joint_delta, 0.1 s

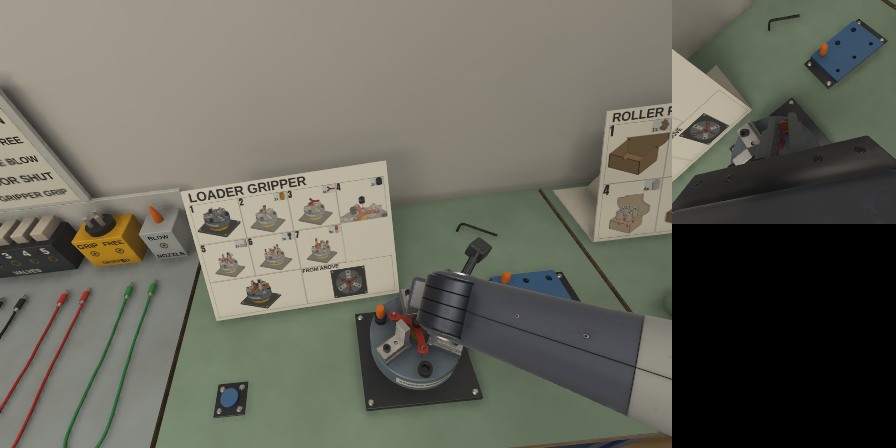R joints -38 25 100 138 -46 88, 480 189 142, 51 -21 -83, -38 -92 0, 15. Torso joints 524. Base. Camera 173 343 683, 69 4 -72, -4 -99 -10

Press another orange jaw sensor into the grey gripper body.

R501510505491512513494 B500500500
